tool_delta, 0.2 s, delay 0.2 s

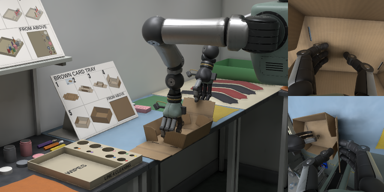R 236 521 1949, -27 88 -38, 51 47 72, 13, tips 0 -15 142, 23 16 145, 0 16 145, -23 17 145. L 116 625 1771, -1 100 -2, 59 3 81, 39, tips 0 29 144, 23 -28 147, 0 -28 146, -23 -28 147. Base. Camera 646, 0 25 97, 100 1 0

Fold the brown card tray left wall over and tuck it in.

R500500501500500500488t500508499i500494499m500494499r500495500 L499500507502500500507t500507503i500500500m500500500r500500500 B500500500
